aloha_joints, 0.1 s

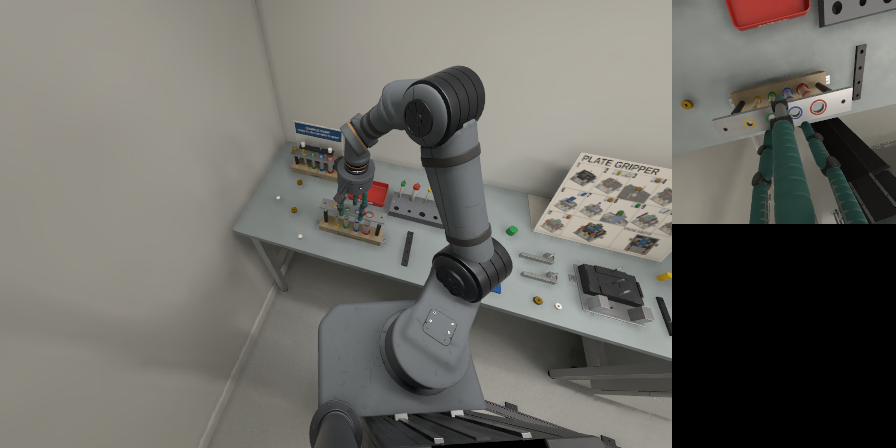R joints 38 -69 32 109 -12 46 10, 486 90 153, 0 0 -100, 17 -99 0, 57. Torso joints 854. Camera 9 165 824, 54 -2 -84, -5 -100 0
[0.655, -1.207, 0.554, 1.906, -0.208, 0.796, 0.172, 0.45, 0.854]

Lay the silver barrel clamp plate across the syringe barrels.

[0.664, -1.216, 0.584, 1.918, -0.194, 0.742, 0.188, 0.37, 0.855]
